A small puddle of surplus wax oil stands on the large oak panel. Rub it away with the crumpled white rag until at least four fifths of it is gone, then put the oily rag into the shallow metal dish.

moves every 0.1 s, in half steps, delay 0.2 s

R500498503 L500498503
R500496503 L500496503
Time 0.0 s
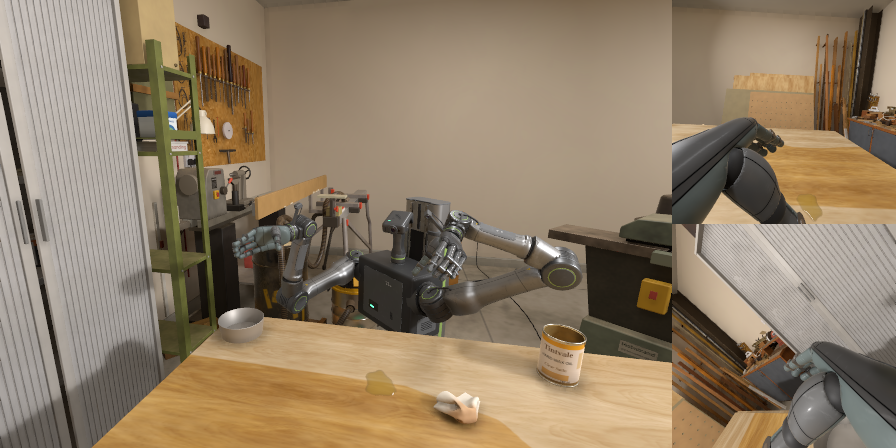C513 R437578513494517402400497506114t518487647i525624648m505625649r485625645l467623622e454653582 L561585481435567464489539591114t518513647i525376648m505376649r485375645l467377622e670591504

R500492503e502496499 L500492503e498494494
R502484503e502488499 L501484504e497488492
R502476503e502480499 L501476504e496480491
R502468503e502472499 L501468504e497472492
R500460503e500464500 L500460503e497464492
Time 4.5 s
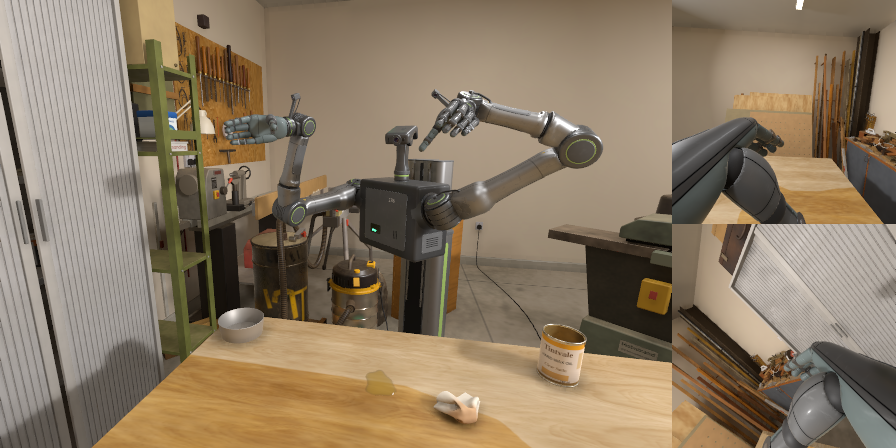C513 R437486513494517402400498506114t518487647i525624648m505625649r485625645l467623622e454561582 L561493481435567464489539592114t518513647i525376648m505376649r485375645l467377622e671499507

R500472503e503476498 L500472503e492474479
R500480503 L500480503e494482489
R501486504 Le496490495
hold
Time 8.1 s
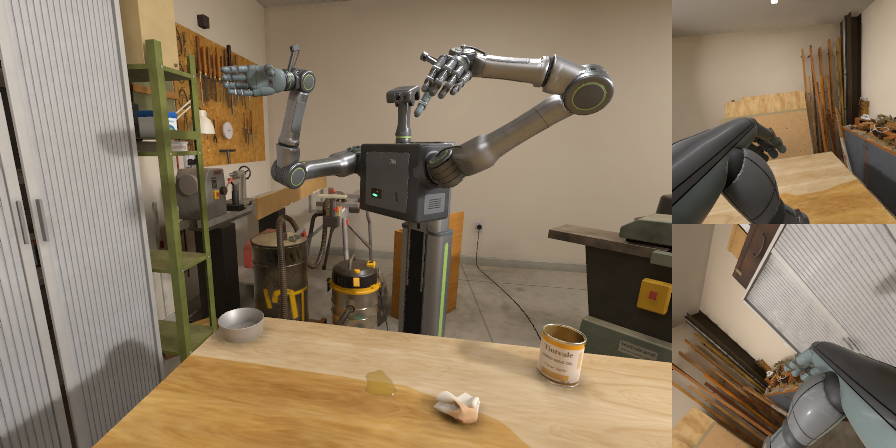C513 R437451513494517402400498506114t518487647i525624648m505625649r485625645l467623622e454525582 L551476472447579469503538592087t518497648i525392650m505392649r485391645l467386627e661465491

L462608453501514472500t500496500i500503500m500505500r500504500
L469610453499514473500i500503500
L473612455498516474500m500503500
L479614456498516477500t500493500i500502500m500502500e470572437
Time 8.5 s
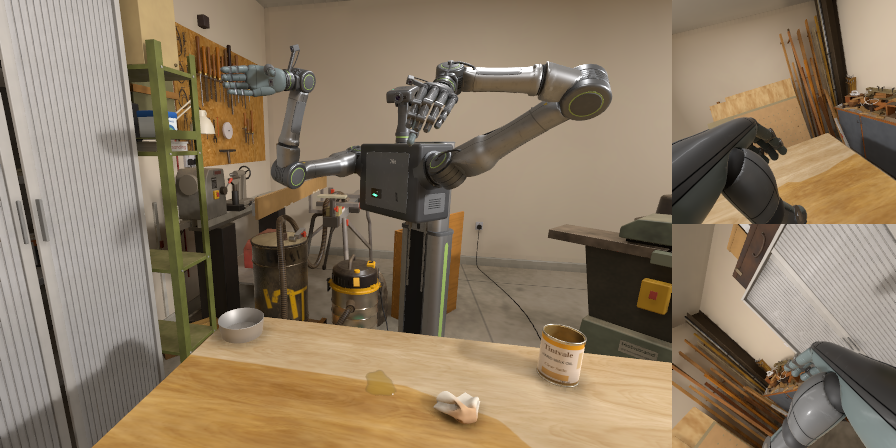C513 R437451512494517402400498506114t518487647i525624648m505625649r485625645l467623622e454525582 L544495463460588474518535592079t518492648i525395650m505395649r485395645l467395630e654468482

L485616456498516477500t501479498i500509499m500505499e475580441
L490612460497516480500t499500500i500499500m500501500e483576450
L495608464496516481500t499507500i500499500m500498500e490558467
L500600470497516482500i500496500e498532484
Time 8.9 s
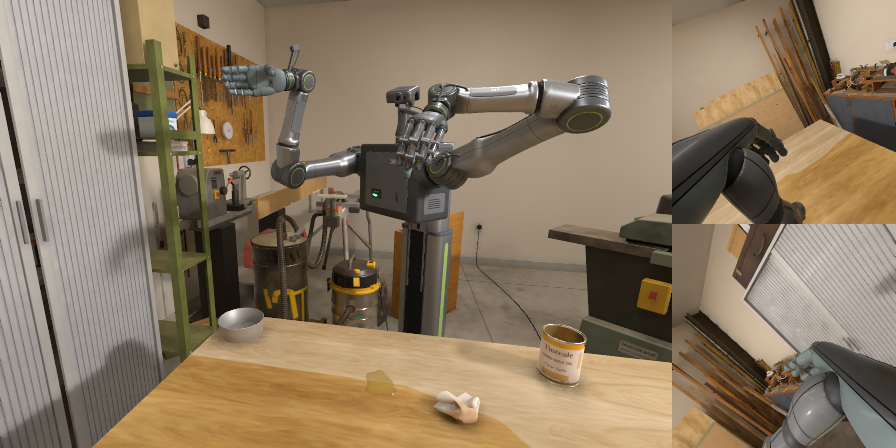C513 R437451513494517402400498506114t518487647i525624648m505625649r485625645l467623622e454525582 L540515455472593477532532589066t518484648i525400649m505400649r485398645l467396630e648478472

L504594472496514485500t500505500e500524490
L508594471496514485500
L510602467496516485500
L515610464496518485500
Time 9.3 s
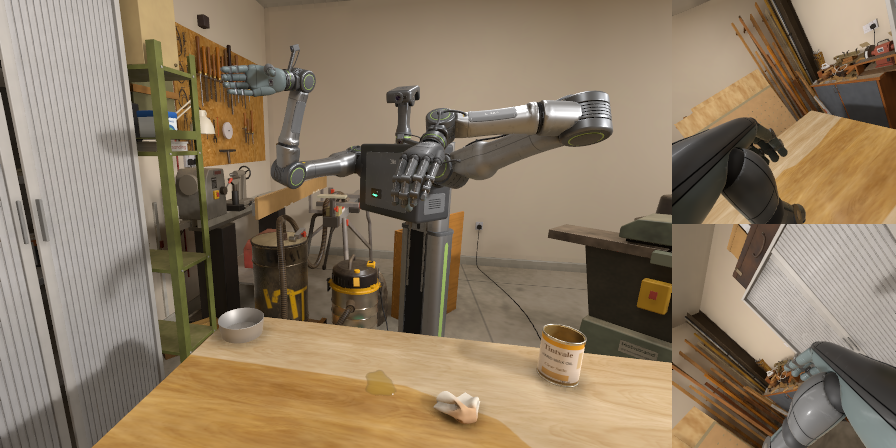C513 R437451513494517402400497506114t518487647i525624648m505625649r485625645l467623622e454525582 L539534448480596478544529585074t517490648i525399649m505398649r485398645l467396630e647485469

L522616463496518485500
L526616465496520485500
L531616469498520487500
L534616469496520488500
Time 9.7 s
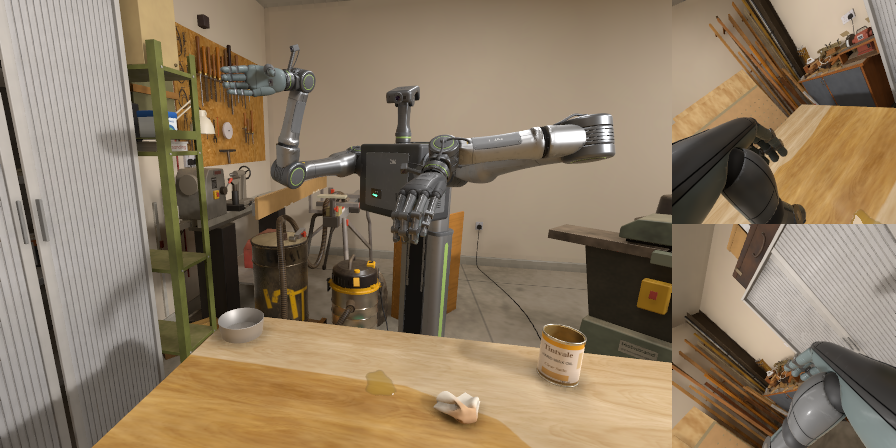C513 R437451512494517402400498506114t518487647i525624648m505625649r485625645l467623622e454525582 L541553441486597478555526580074t518490648i525399649m505398649r485398645l467396630e649498465

L540616470494520489500
L544614469494520489500
L548614471496520491500
L549612473496520491500
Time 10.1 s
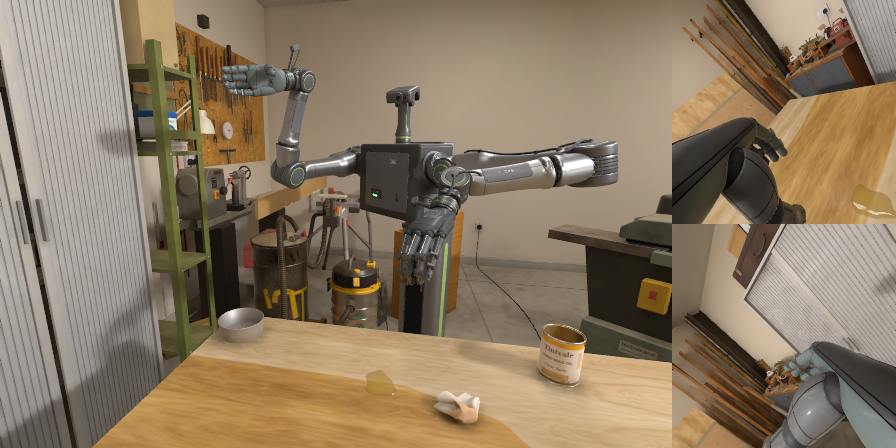C513 R437451513494517402400498506114t518487647i525624648m505625649r485625645l467623622e454525582 L546574435491597478566522572074t518490648i525399649m505398649r485398645l467396630e654513466

L552612476494520492500
L553610477492520493500
L556610478492518493500
L557608479492518493500
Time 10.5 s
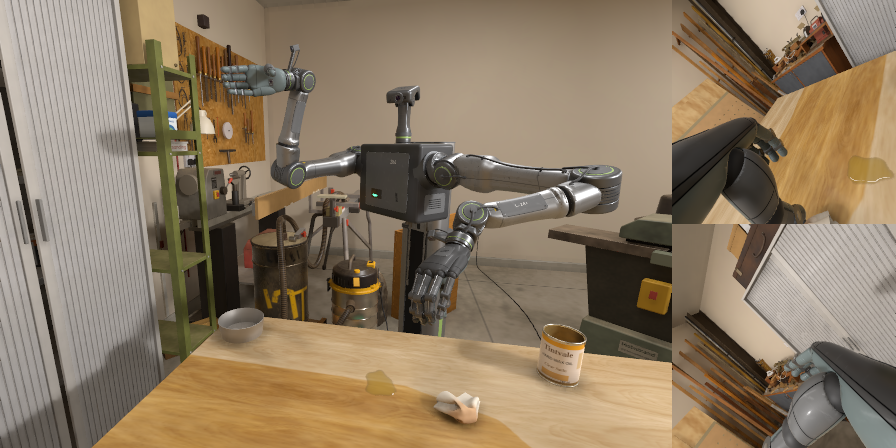C513 R437451513494517402400498506114t518487647i525624648m505625649r485625645l467623622e454525582 L554595430494597476576520562074t518490648i525399649m505398649r485398645l467396630e661528470

L557604482492516496500
L552592486492514496500
L544574489493512498500
L532554493493508498500
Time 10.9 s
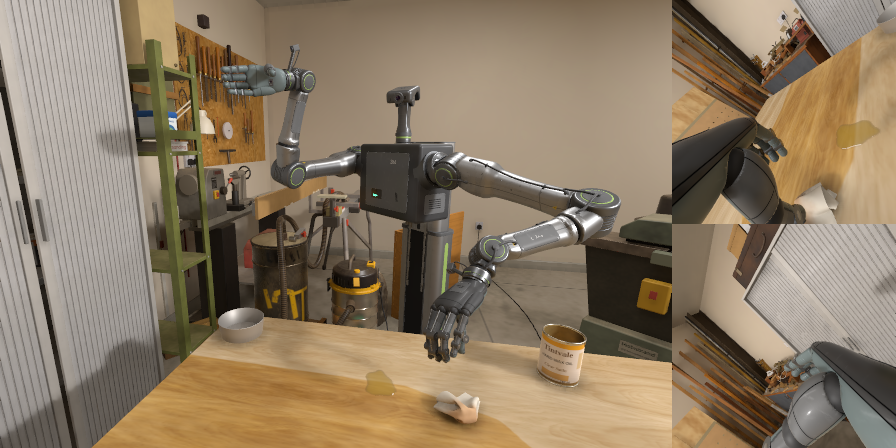C513 R437451513494517402400498506114t518487647i525624648m505625649r485625645l467623622e454525582 L564614425495596473583519552074t518490648i525399649m505398649r485398645l467396630e668544478

L519530498
hold
L504500502500500500500
L501496502
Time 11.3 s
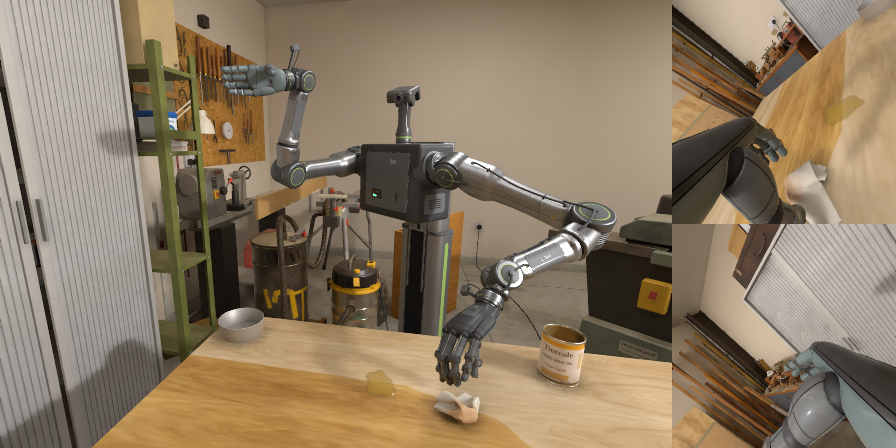C513 R437451513494517402400497506114t518487647i525624648m505625649r485625645l467623622e454525582 L570626423494595469586520546074t518490648i525399649m505398649r485398645l467396630e671553484

L501496502
hold
hold
hold
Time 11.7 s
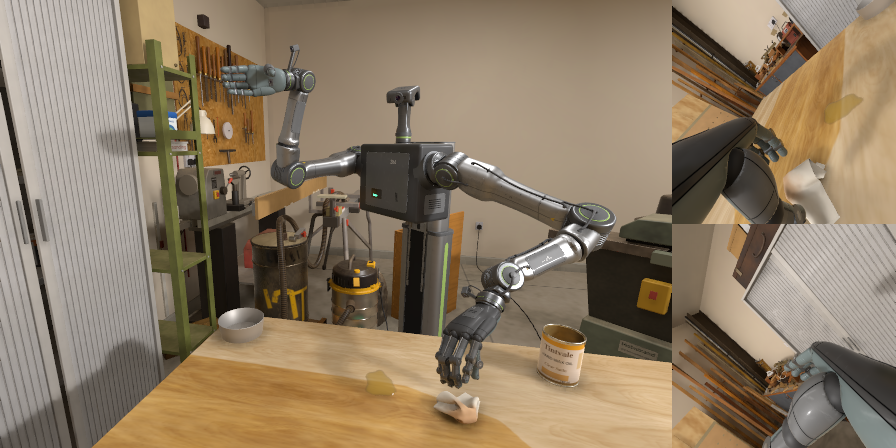C513 R437451513494517402400498506114t518487647i525624648m505625649r485625645l467623622e454525582 L570626423494595469586520546074t518490648i525399649m505398649r485398645l467396630e671554484

L501494504
L502492506
hold
hold
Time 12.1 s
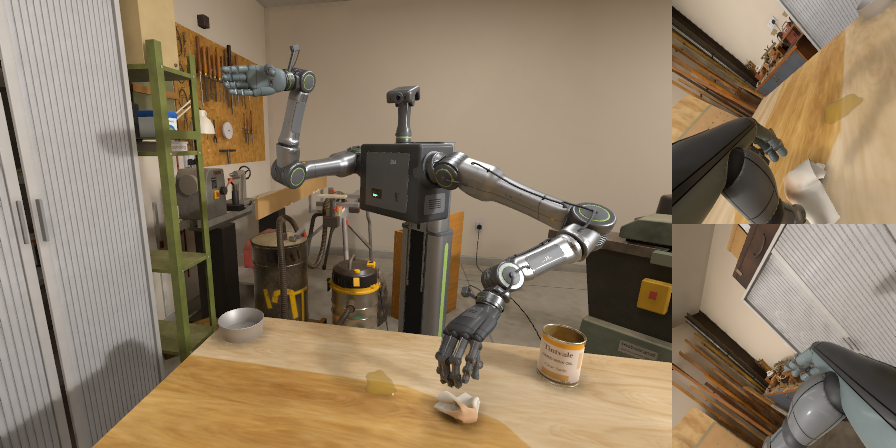C513 R437451513494517402400498506114t518487647i525624648m505625649r485625645l467623622e454525582 L570626423494595469586520546074t518490648i525399649m505398649r485398645l467396630e671554484

hold
L499514498
L496530495
L494546489
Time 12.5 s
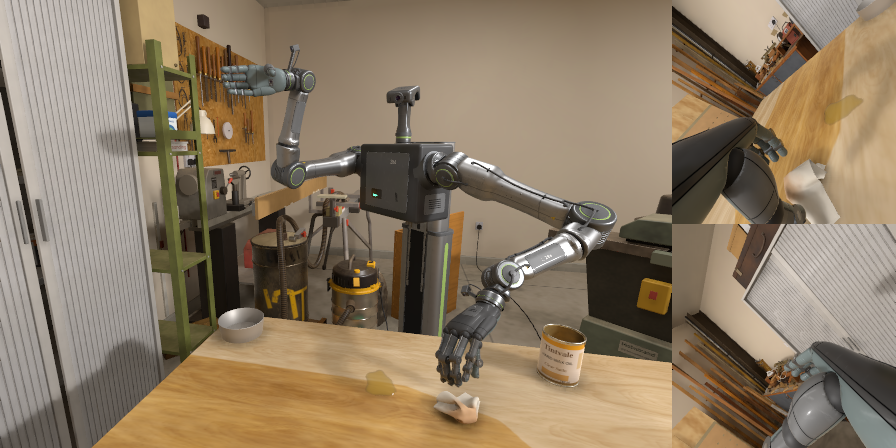C513 R437451513494517402400497506114t518487647i525624648m505625649r485625645l467623622e454525582 L571625424494595469586520546074t518490648i525399649m505398649r485398645l467396630e671553484

L495550486
L496546488
L497538492500502500500t500498500i500502500m500502500r500502500
L498524497t500495500i500505500m500505500r500505500l500503499
